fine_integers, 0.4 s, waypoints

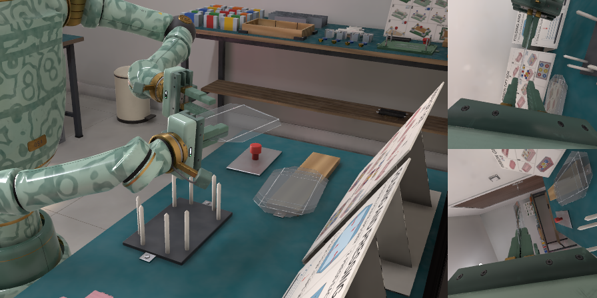R 615 -1 210, 30 95 0, -9 2 -100, 0. L 540 104 212, 94 -32 -8, -8 1 -100, 20. Base. Camera 983 -849 583, -36 84 -41, 92 40 2
61548,-115,20986,-15465,3128,-1726,30,54027,10418,21234,-11006,15132,-14053,1981,0,0,0

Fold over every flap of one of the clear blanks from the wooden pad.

61620,-145,20949,-15484,3149,-1743,0,54573,5182,19063,-11003,15145,-14056,1581,-3,-4,2
